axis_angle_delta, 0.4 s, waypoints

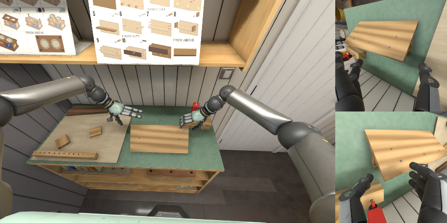R 597 -105 1012, -1 50 -86, 0 86 50, 83, tips 0 -51 145, 23 49 146, 0 50 147, -23 50 147. L 595 257 1058, -1 -51 -86, 1 86 -51, 126, tips 0 75 145, 23 -102 130, 0 -74 147, -23 -99 133. Base. Head 2 47. Camera 136 4 1641, 68 3 -73, 4 -100 0

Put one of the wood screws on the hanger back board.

right position: -0.3 -0.2 2.9; rotation: -1.00 -0.04 -0.03 0.3; gripper: 8.4; thumb: 0.0 0.0 0.0; index: 0.0 0.0 0.0; middle: 0.0 -0.1 0.0; ring: 0.0 0.0 0.0
left position: 0.1 -1.4 0.0; thumb: 0.0 0.1 0.0; index: 0.0 -0.1 -0.1; middle: 0.0 0.0 0.0; ring: 0.0 -0.4 -0.4
base: 0.0 0.0 0.0
head: -0.1 0.0
